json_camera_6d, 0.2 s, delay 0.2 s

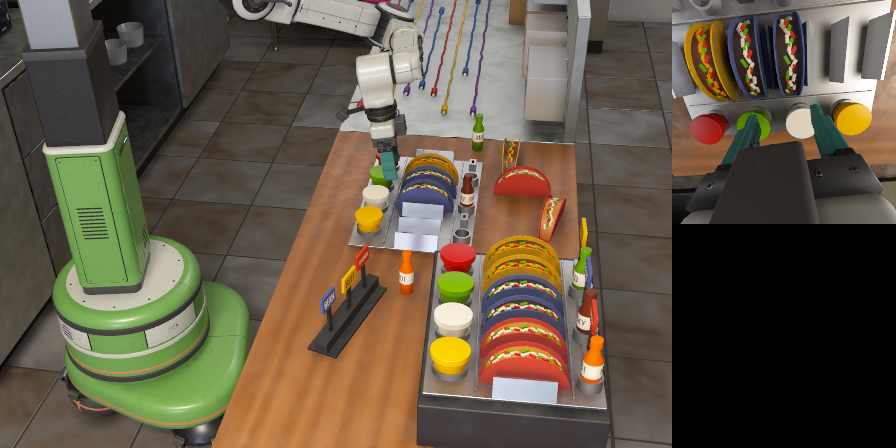R 122 -129 1914, 20 82 54, -11 57 -81, 68. Base. Camera 1917, -4 -82 -57
{"arm": {"position": [0.122, -0.129, 1.914], "rotation": [0.974, -0.099, -0.204, -0.113, 0.571, -0.813], "gripper": 0.068}, "base": [0.000, 0.000, 0.000]}

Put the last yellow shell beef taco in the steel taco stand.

{"arm": {"position": [0.223, -0.180, 1.945], "rotation": [0.918, -0.304, 0.255, 0.383, 0.513, -0.768], "gripper": 0.068}, "base": [0.000, 0.000, 0.000]}
